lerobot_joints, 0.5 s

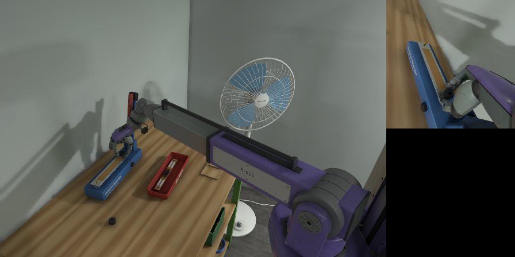R joints 43 86 262 35 -68 -68, 716 -453 81, 0 0 -100, 95 30 0, 29, tips 15 26 122, 24 70 123, 7 69 123, -9 32 78, -18 32 70. Torso joints 646. Base. Camera 385 493 860, 3 -83 -56, -100 -6 4
{"j1.pos": 42.6, "j2.pos": 85.7, "j3.pos": 261.9, "j4.pos": 34.9, "j5.pos": -68.3, "j6.pos": -68.3, "grip.pos": 31, "thumb_x.pos": 14.6, "thumb_y.pos": 25.9, "thumb_z.pos": 122.2, "index_x.pos": 23.6, "index_y.pos": 69.7, "index_z.pos": 123.3, "middle_x.pos": 6.5, "middle_y.pos": 69.2, "middle_z.pos": 122.8, "ring_x.pos": -8.5, "ring_y.pos": 31.6, "ring_z.pos": 78.2, "little_x.pos": -18.4, "little_y.pos": 32.1, "little_z.pos": 70.0, "t1.pos": 645.6, "forward.pos": 0.0, "left.pos": 0.0, "turn_left.pos": 0.0}

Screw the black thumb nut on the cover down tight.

{"j1.pos": 41.9, "j2.pos": 85.6, "j3.pos": 246.3, "j4.pos": 32.0, "j5.pos": -62.9, "j6.pos": -59.1, "grip.pos": 5, "thumb_x.pos": 16.1, "thumb_y.pos": 38.8, "thumb_z.pos": 119.0, "index_x.pos": 23.0, "index_y.pos": 59.0, "index_z.pos": 121.5, "middle_x.pos": 6.0, "middle_y.pos": 61.7, "middle_z.pos": 121.1, "ring_x.pos": -8.5, "ring_y.pos": 31.1, "ring_z.pos": 75.7, "little_x.pos": -17.2, "little_y.pos": 32.0, "little_z.pos": 69.5, "t1.pos": 645.6, "forward.pos": -0.1, "left.pos": 0.0, "turn_left.pos": 0.0}
